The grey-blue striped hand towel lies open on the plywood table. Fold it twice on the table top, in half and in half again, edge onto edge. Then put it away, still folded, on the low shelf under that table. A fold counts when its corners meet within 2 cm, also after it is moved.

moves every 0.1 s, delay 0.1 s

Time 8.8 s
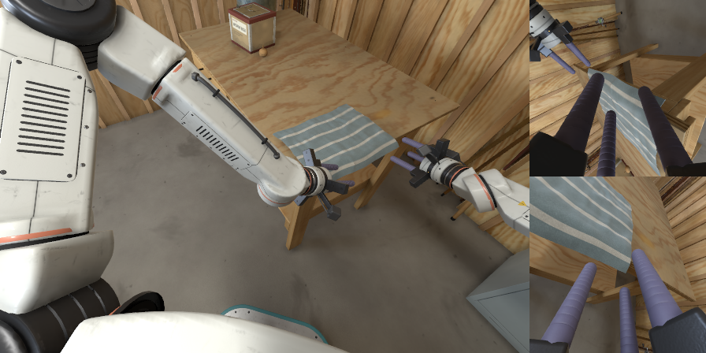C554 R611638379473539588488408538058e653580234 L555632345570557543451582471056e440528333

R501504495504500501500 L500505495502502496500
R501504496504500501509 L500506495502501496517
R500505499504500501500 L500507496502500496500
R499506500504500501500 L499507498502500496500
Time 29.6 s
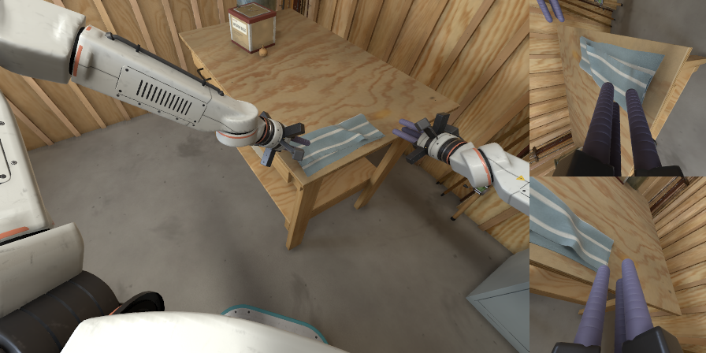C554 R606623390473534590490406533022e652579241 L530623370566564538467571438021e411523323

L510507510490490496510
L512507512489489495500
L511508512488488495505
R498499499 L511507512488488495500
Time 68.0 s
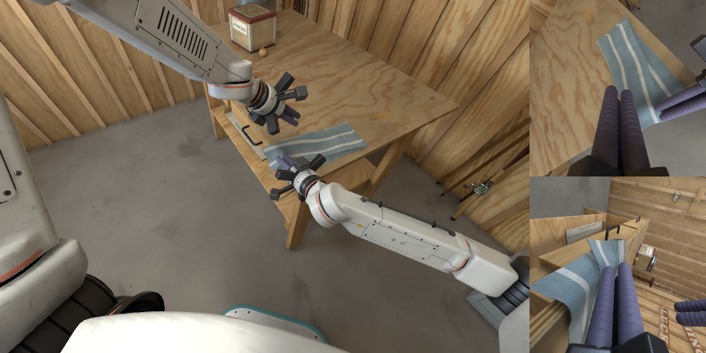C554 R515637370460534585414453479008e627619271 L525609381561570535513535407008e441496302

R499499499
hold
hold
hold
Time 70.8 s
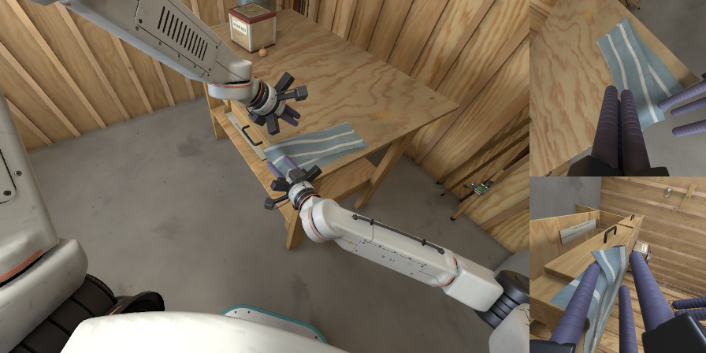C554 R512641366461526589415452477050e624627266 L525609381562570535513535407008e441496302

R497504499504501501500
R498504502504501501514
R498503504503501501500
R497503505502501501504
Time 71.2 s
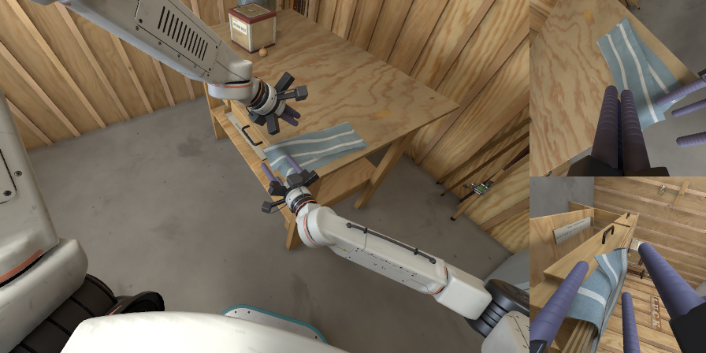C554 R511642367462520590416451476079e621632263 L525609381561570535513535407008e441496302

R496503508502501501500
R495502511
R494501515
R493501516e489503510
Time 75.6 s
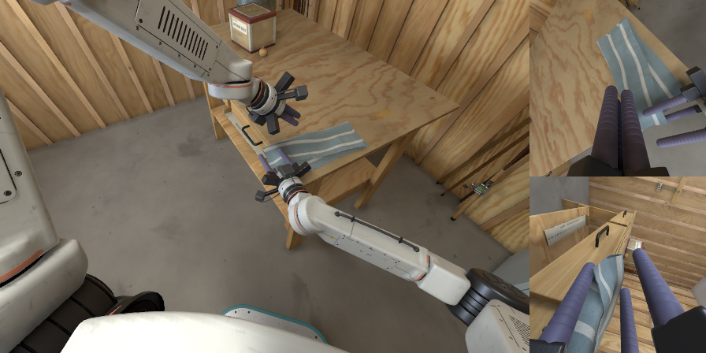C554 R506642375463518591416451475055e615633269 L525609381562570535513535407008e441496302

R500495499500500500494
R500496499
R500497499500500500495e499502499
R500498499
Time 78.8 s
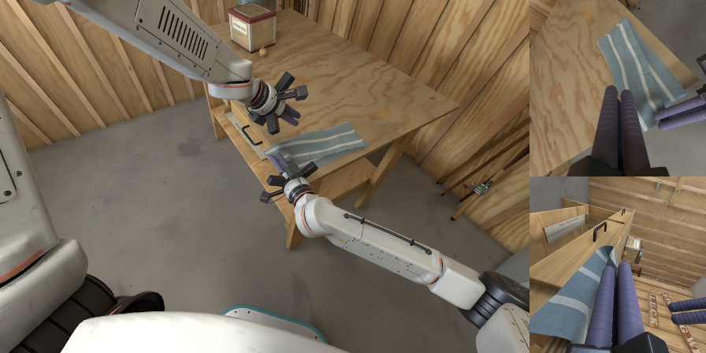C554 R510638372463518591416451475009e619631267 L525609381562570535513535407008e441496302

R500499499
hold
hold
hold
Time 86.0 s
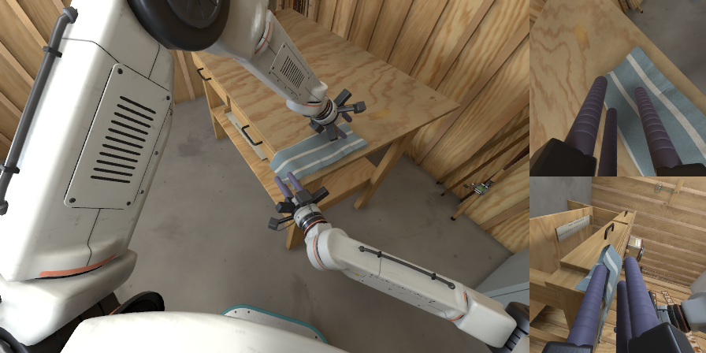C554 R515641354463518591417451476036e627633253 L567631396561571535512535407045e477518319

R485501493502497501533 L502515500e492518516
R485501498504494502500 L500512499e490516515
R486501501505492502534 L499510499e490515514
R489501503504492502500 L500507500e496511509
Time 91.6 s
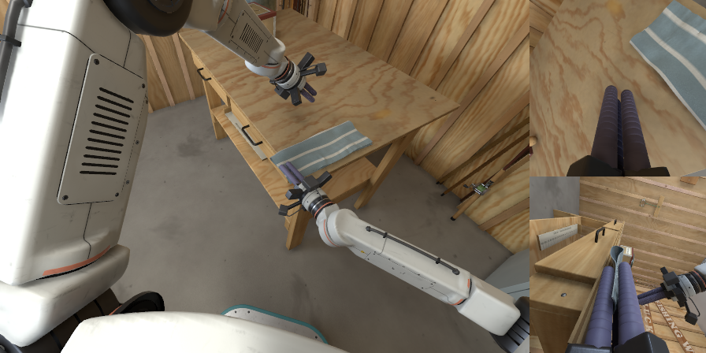C554 R517641366450509586423450460009e629629254 L542615416561571535513535407008e469514319

hold
hold
hold
hold
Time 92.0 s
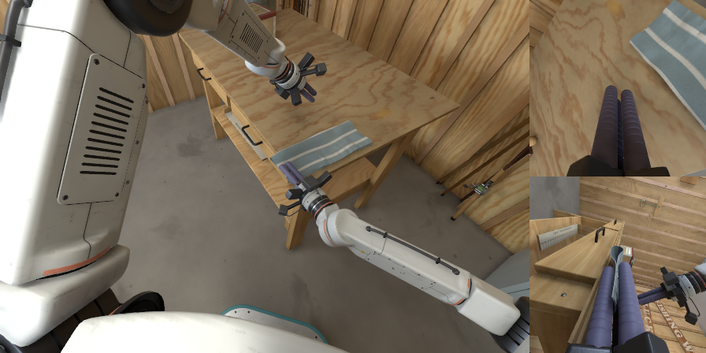C554 R517641366450509586423450460009e629629254 L542615416561571535513535407008e469514319

hold
hold
hold
hold
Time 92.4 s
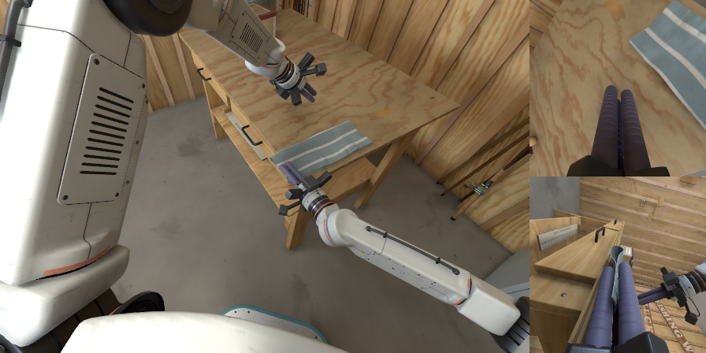C554 R517641366450509586423450460009e629629254 L542615416561571535513535407008e469514319

hold
hold
hold
hold
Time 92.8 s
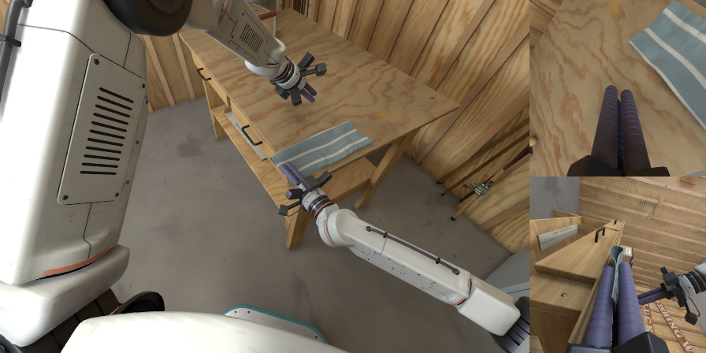C554 R517641366450509586423450460009e629629254 L542615416561571535513535407008e469514319

hold
hold
hold
hold
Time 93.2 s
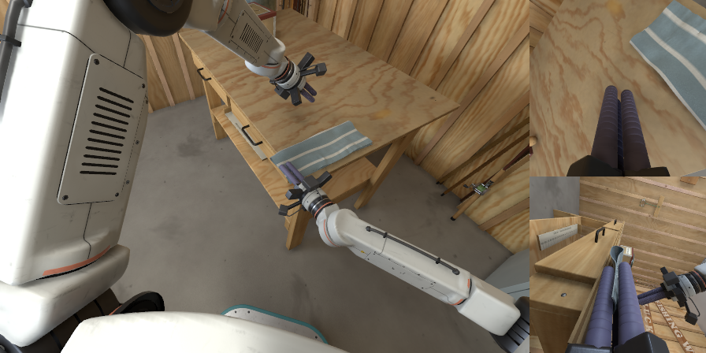C554 R517641366450509586423450460009e629629254 L542615416561571535513535407008e469514319

hold
hold
hold
hold
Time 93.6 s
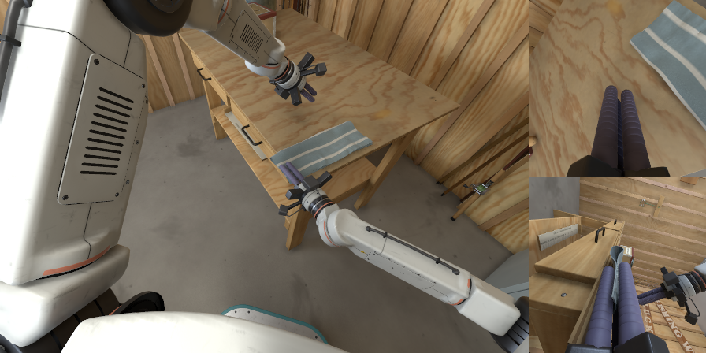C554 R517641366450509586423450460009e629629254 L542615416561571535513535407008e469514319

hold
hold
hold
hold
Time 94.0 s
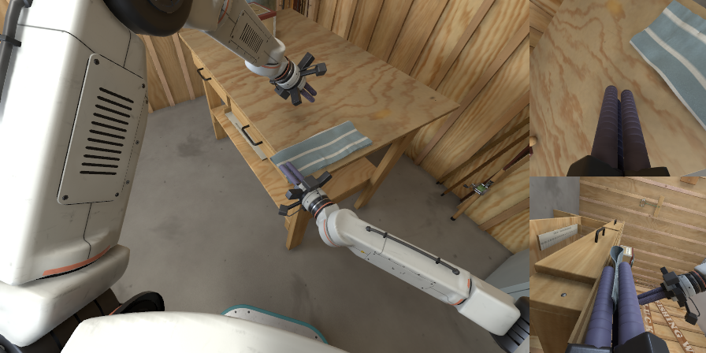C554 R517641366450509586423450460009e629629254 L542615416561571535513535407008e469514319

hold
hold
hold
hold
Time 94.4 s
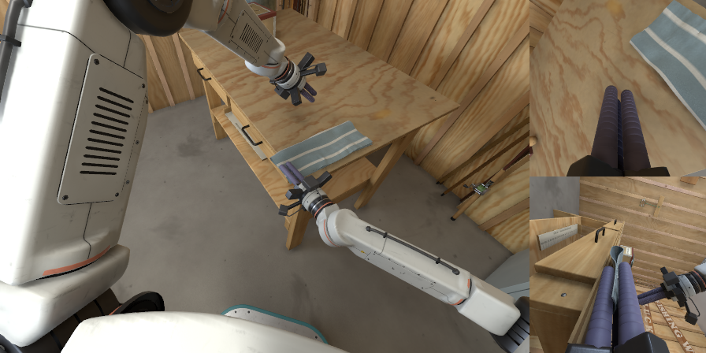C554 R517641366450509586423450460009e629629254 L542615416561571535513535407008e469514319

R499499499500500500495
R499499499500500500495
R499499499500500500495
hold
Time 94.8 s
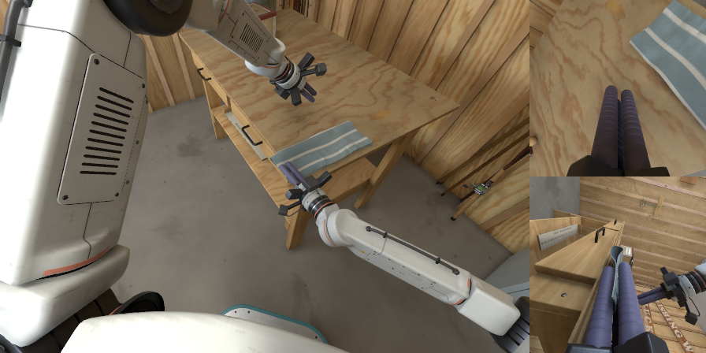C554 R517641366450509586423450461009e629629254 L542615416561571535513535407008e469514319

hold
hold
hold
hold
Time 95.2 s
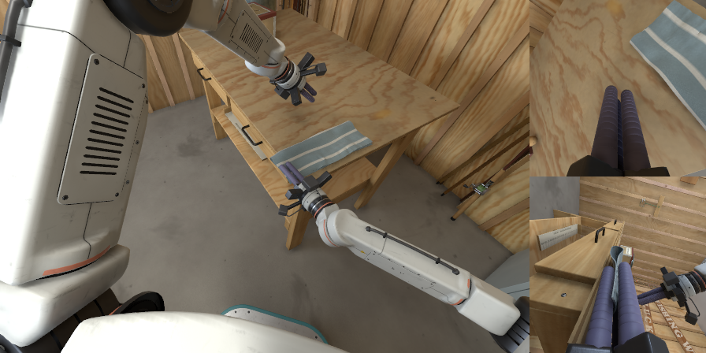C554 R517641366450509586423450461009e629629255 L542615416561571535513535407008e469514319

hold
hold
hold
hold
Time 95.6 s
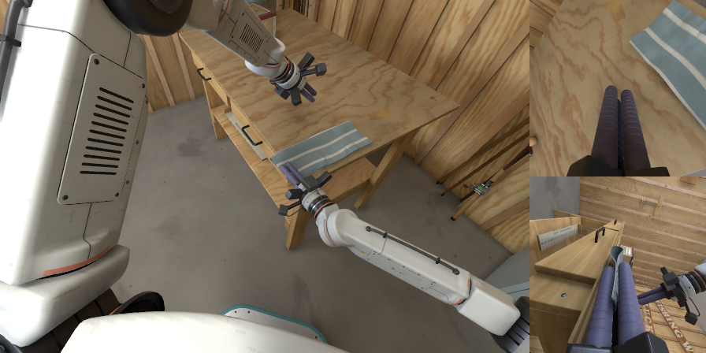C554 R517641366450509586423450461009e629629255 L542615416561571535513535407008e469514319

hold
hold
hold
hold
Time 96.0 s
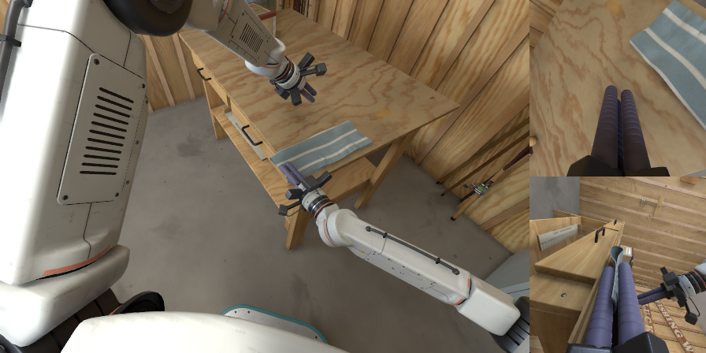C554 R517641366450509586423450461009e629629255 L542615416561571535513535407008e469514319

hold
hold
hold
hold
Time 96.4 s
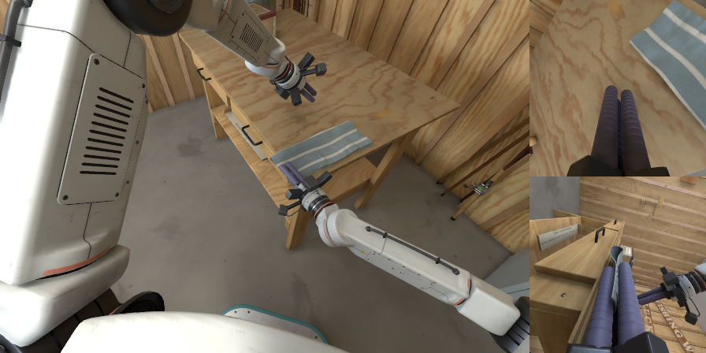C554 R517641366450509586423450461009e629629255 L542615416561571535513535407008e469514319

hold
hold
hold
hold
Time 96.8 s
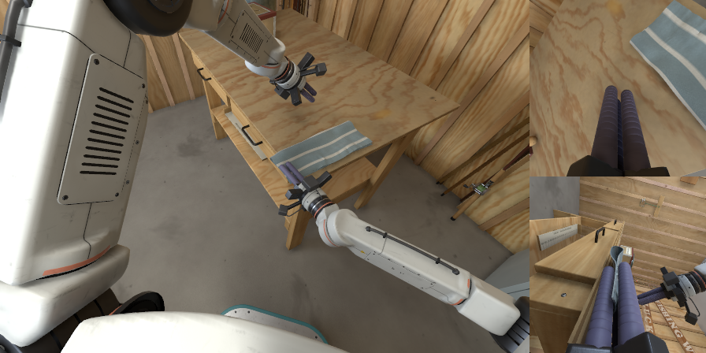C554 R517641366450509586423450461009e629629255 L542615416561571535513535407008e469514319

hold
hold
hold
hold
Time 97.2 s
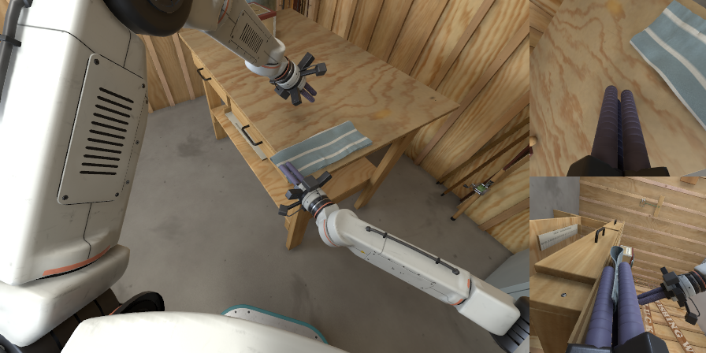C554 R517641366450509586423450461009e629629254 L542615416561571535513535407008e469514319

R500496500499500502500
R501493500497500505500
R502488500495501509500
R502482501493502512500
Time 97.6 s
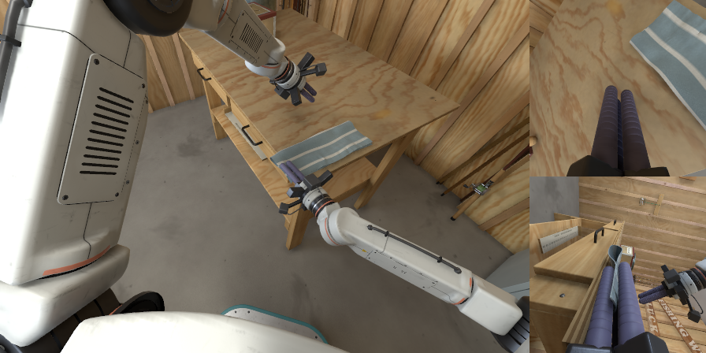C554 R518640366450509586426444463009e629629255 L542615416561571535513535407008e469514319

R502480501492502514500e501498500
R503480501492502515500e501499499
R504480502492502516500e502498500 L499499499
R506480503491502516500e503497501
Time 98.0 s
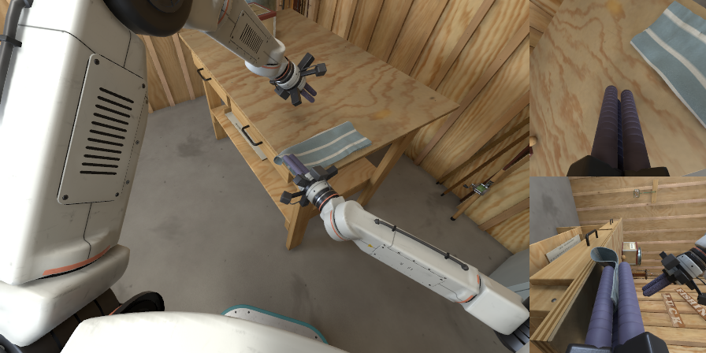C554 R519632367450509586439425473008e630628254 L542615416561571535513535407008e469514319

R507481504491501515500e503496501
R508481504492501515500
R509482505492502515500
R510483505491502515500
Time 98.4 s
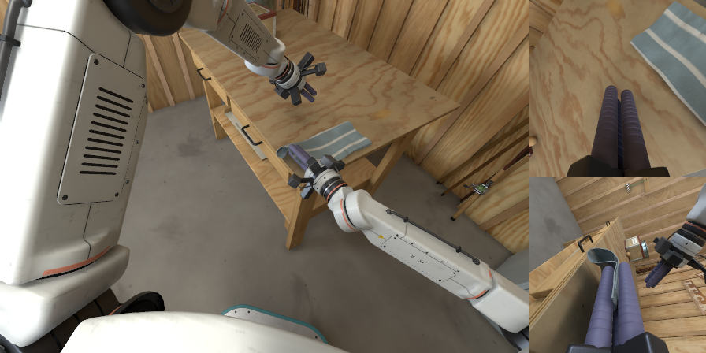C554 R523623369450509586459410485008e631626254 L541615416561571535513535407008e469514319

R511484506491502516500
R512484507492502516500
R513485507492502515500
R514486507491502515500
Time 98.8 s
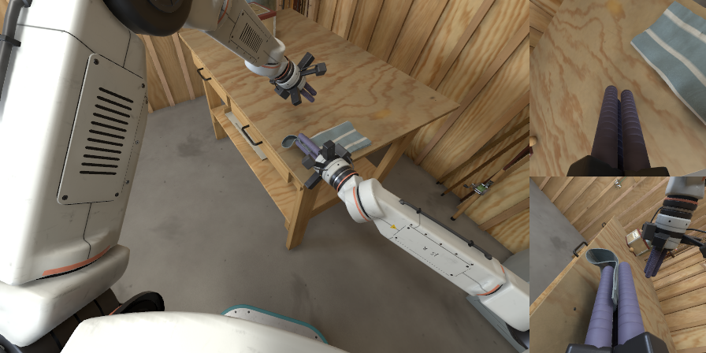C554 R528617372451508587482402499008e633624254 L541615416561571535513535407008e469514319

R514487508491502515500
R515488509492502515500
R516490509492501515500
R516491509492501515500e502498497
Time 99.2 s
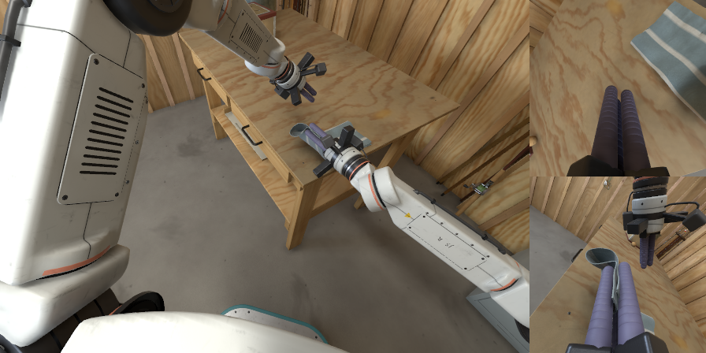C554 R535611376451509587505401513008e635621253 L541615416561571535513535407008e469514319

R516492509491502516500
R517493509491502516500
R517494509492502515500
R517495510492502515500
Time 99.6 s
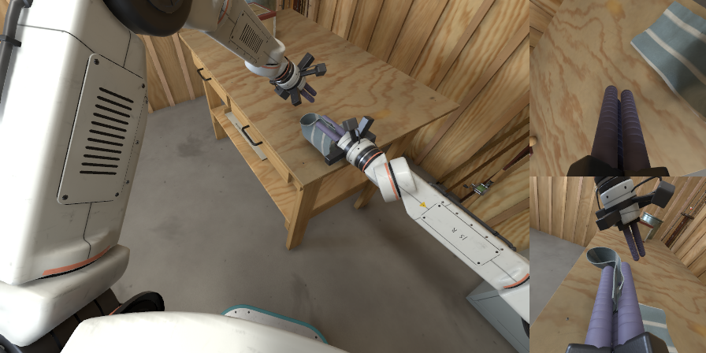C554 R543609381451509587529408526008e636620252 L541615416561571535513535407008e469514319

R517496510491502515500
R518497510491502515500
R517499509492502515500
R517501509492502515500
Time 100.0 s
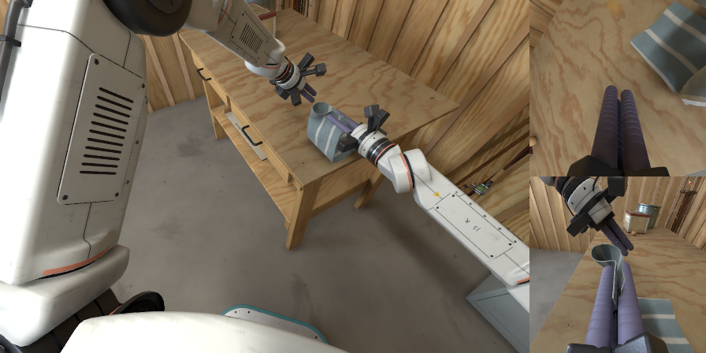C554 R551608386451509587550422536008e638618251 L541615416561571535513535407008e469514319

R517502509492502516500
R517502509492502516500
R516504509491502515500e501497502
R516505509491502515500e501496503 L501499498
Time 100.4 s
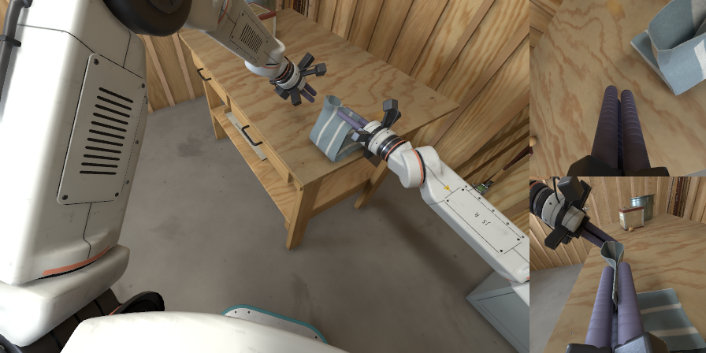C554 R559609390452508587569442543008e638617250 L541615416561571535513535407008e468514319

R515506509492502515500e501496503 L504500494
R515507508492502515500e501496502 L507501491
R514508507491501515500e502495503 L510501487
R513510507491501515500e502493504 L513502485
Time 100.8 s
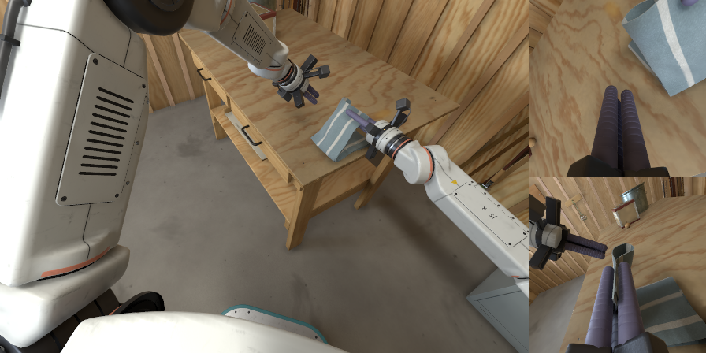C554 R566612394452509587581466548008e639616250 L544616414561571535513535407008e469514319

R512511507491502516500e503491504 L514503484
R511510507492502515500e503489505 L514504484
R508510505493502513500 L511504486
R507509503494502512500 L509505488
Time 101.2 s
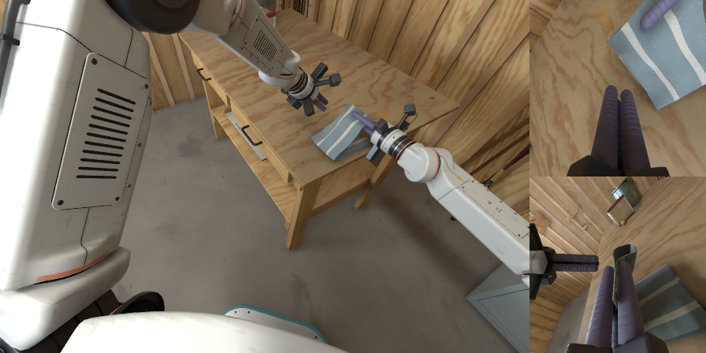C554 R572618398452509587587492549008e641612251 L550618407561571535513535407008e471513317

R506509503494501511500e500498504 L510506488e508504500
R506511504493501512500e495508504 L512507487
R507513504491502515500 L514509485
R506516503492502515500 L514513483
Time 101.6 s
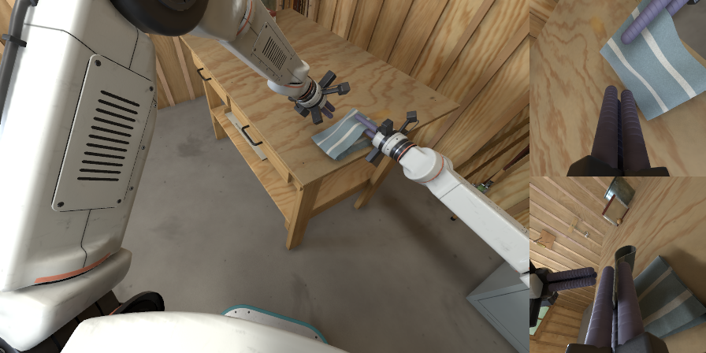C554 R575623400452509587588514546008e641612252 L556621402561571535513535407008e473513316

R505519503493502514500 L516516481
R504520502494502512500 L517519480
R504519502495502510500 L517519481
R502515501496501507500 L512514485
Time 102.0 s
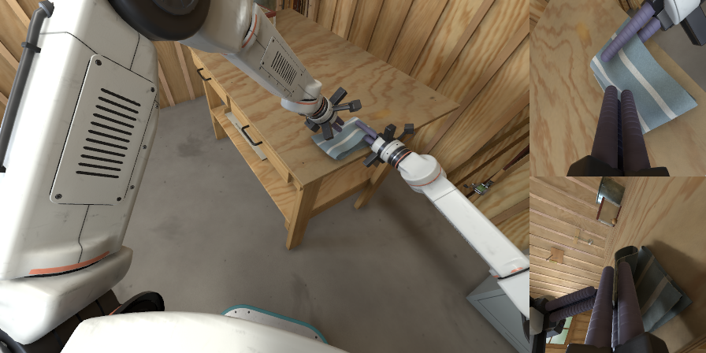C554 R578631401453509588584536542008e635622251 L564629394561571535513535407008e472517320

R500509500497500505500 L507509490
R500503500 L503503494
hold
hold
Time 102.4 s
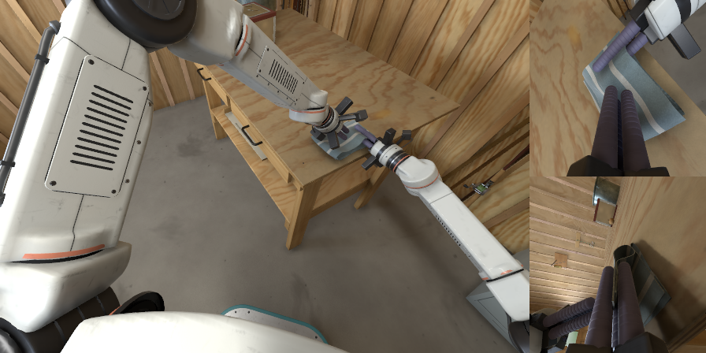C554 R579636402453509588581542540008e632627250 L567632391561571535513535407008e466522326

hold
hold
L498500499
R498498499 L498500498
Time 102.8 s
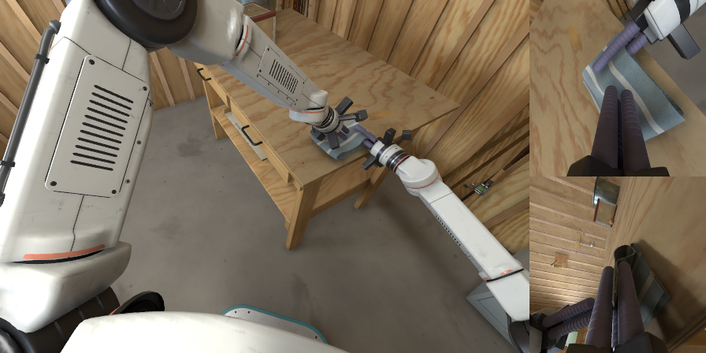C554 R579635402453509588581542540008e632627250 L567632391561571535513535407008e466522326

L498500498
R498498500
hold
hold
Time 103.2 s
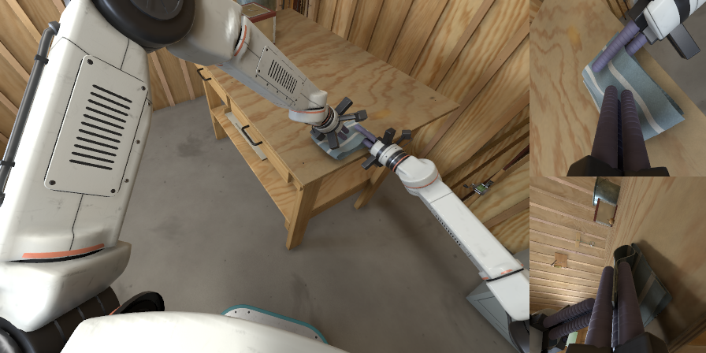C554 R579635402453509588581542540008e632627250 L567632391561571535513535407008e466523327

L498500498
hold
hold
hold
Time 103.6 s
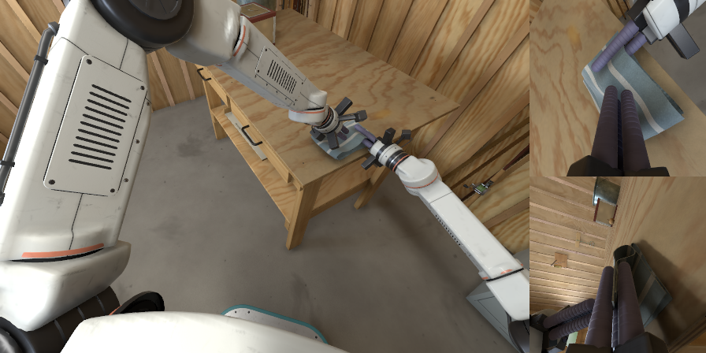C554 R579635402453509588581542540008e632627250 L567632391561571535513535407008e465523327

hold
hold
hold
hold
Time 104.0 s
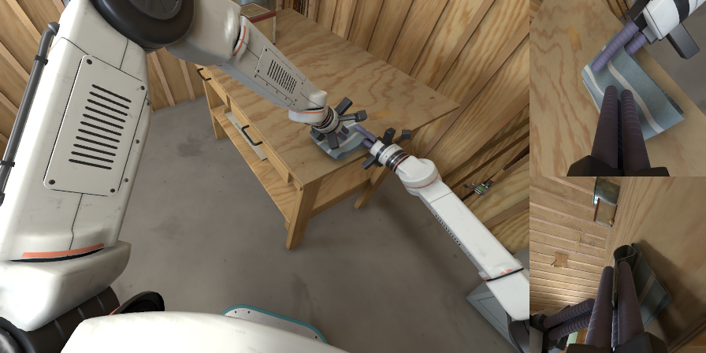C554 R579635402453509588581542540008e632627250 L567632391561571535513535407008e465523327

hold
hold
hold
hold
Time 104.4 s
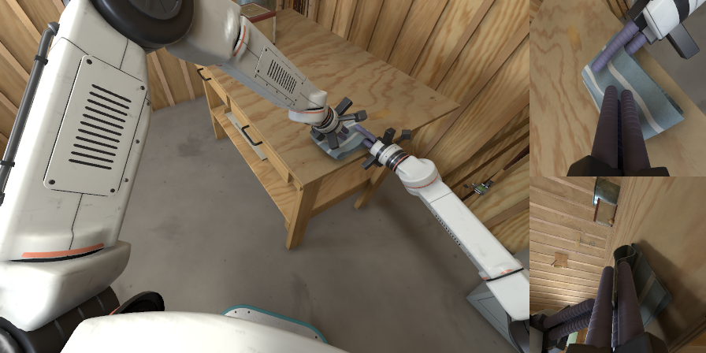C554 R579635402453509588581542540008e632627250 L567632391561571535513535407008e465523327

hold
hold
hold
hold
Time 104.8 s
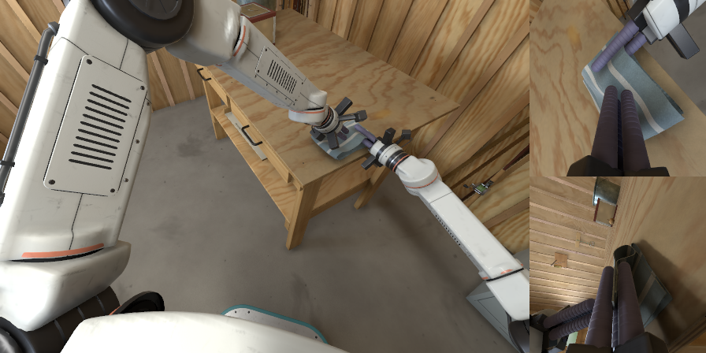C554 R579635402453509588581542540008e632627250 L567632391561571535513535407008e465523327

hold
hold
hold
hold
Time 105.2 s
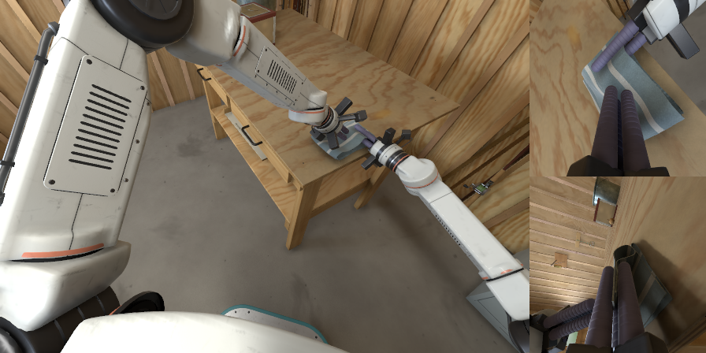C554 R579635402453509588581542540008e632627250 L567632391561571535513535407008e465523327

hold
R499500499 L500503499
R499501499 L502506500
R500503499 L504509502
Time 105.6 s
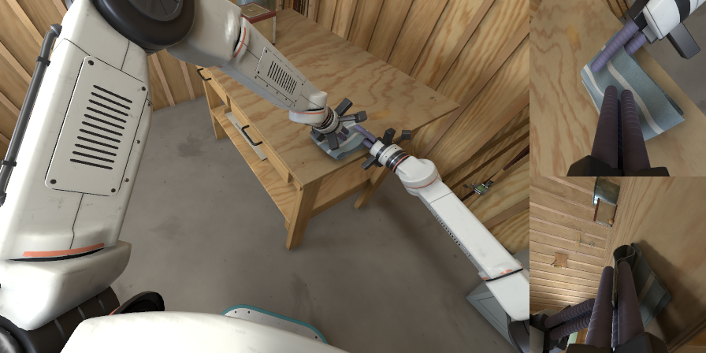C554 R579636402453509588581542540008e632627250 L567634391561571535513535407008e465523328

R500503499 L505512502
L504513500
R499499500500500500510 L500510500
R500498500500500500503 L499506499
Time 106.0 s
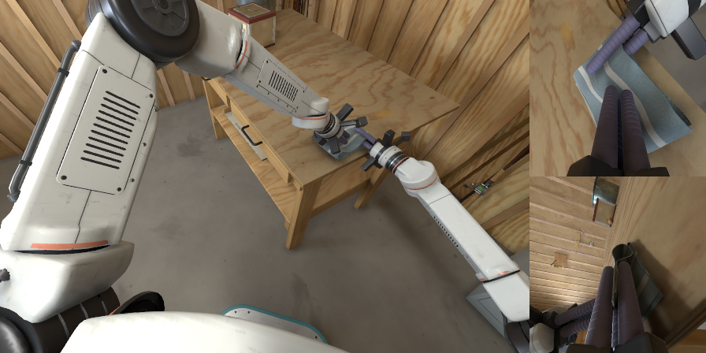C554 R579637402452509588581542540008e631628250 L569639392561571535513535407008e464530331

R500497500500500500513 L499503498
R501496500 L499502498
R503496501500500500506
R507496504e500498505
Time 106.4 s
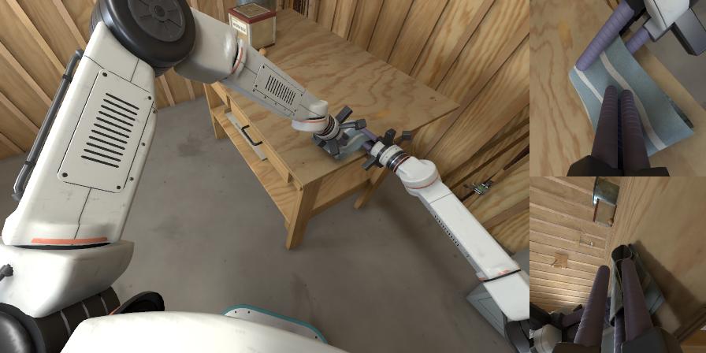C554 R580636402452509587581543540024e631628250 L570640392561571535513535407008e462533334

R511497506e500496507
R514498508e499496508
R515499509e498497509
R516498509e499496509
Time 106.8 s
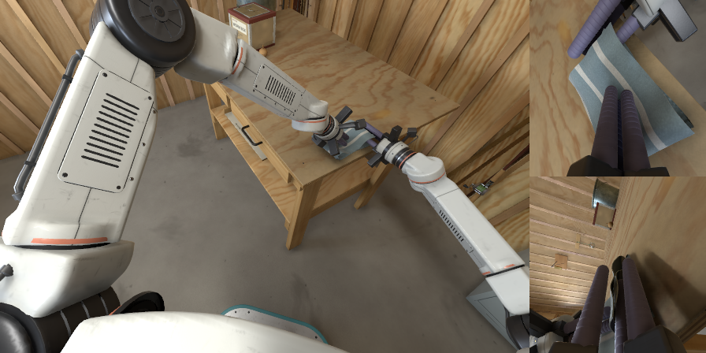C554 R585636405452509587581543540024e632627252 L570641392561571535513535407008e462533334

R516498508500500499503e500495509 L498499498
R516498504e501496505 L498497499
R516498498499500500514e502497500 L498493500
R516496486498500501500e508495489 L497487501
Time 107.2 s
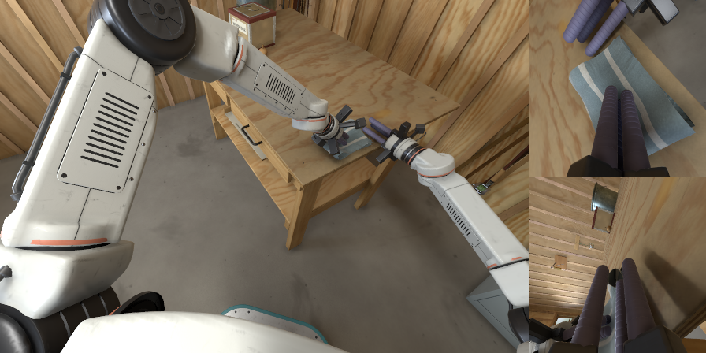C554 R593635408452509587581542540032e632624254 L569640392561571535513535407008e463532333

R516496475497500502513e514491479 L496480502e529473476
R516495467497499502500e518486474 L495476503e532472471
R514495465497499502510e519484471 L494475504e531476470
R511499464497499502500e515487470 L495476505e525482475
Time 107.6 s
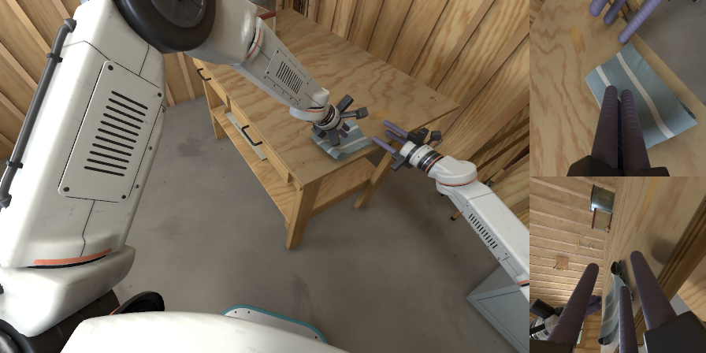C554 R600634397452512587580546538057e638620246 L568631394562571535513535407008e472522324

R506502463497499502503e511492469 L495479504e519488481
R497508461498499501500 L496486503e511494489
R487515460 L498493501
R482519461e501502470 L499496500
